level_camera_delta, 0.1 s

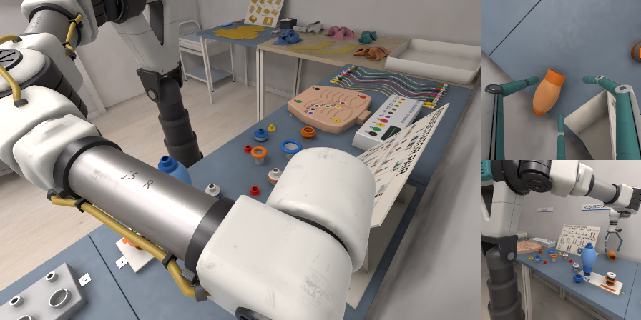R 55 449 119, -1 100 1, 41 -1 91, 105, tips 0 -59 200, 51 29 200, -51 30 200. Base. Camera 540, -4 67 74, 100 6 0

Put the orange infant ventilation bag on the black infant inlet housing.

R528507477499494499501t500500500i500500500m500500500 B500500500
